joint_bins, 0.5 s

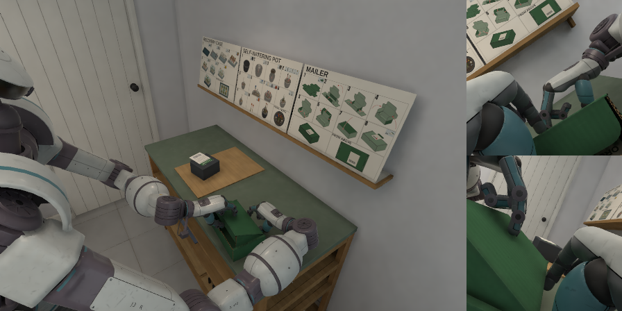R joints 50 20 -18 65 100 -89 -77, 706 -110 46, -16 58 -80, 6 81 58, 24, tips 21 28 153, 22 88 155, 9 55 93. L joints 51 26 -73 121 -25 -82 72, 594 -84 107, 51 -5 -86, -85 9 -52, 26, tips 21 -25 153, 22 -89 154, 9 -54 85. Torso joints 517. Base. Camera 220 -685 866, 47 69 -55, 83 -56 -1

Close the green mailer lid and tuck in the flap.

128 128 128 128 128 128 128 50 128 128 128 128 128 128 128 128 128 133 125 136 129 166 116 116 21 127 126 128 128 130 128 128 128 126 128 128 128 128
